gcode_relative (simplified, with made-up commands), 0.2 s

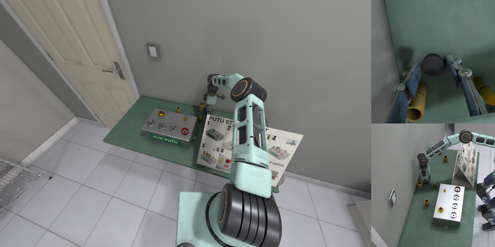R 693 -10 22, 0 -1 -100, -100 3 0, 55. Camera -3 138 704, 65 3 -76, 4 -100 0

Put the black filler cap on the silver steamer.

G91 G1 X0.1 Y0.0 Z0.0
